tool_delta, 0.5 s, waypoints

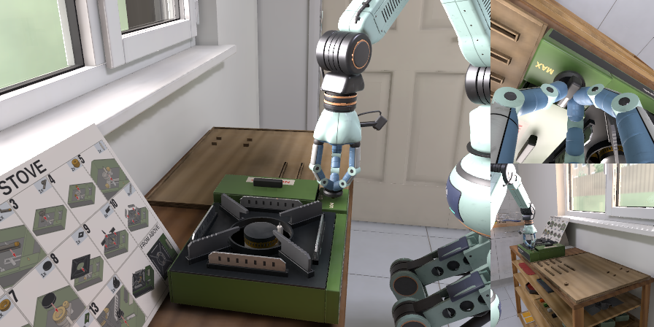R 162 385 857, -3 100 -2, -21 -3 -98, 5, tips 0 -14 144, 4 7 143, -5 7 142. Base. Camera 497, -1 37 93, 100 3 0

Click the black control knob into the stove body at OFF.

R500500505500500500538t500535474i466475458m534476460 B500500500
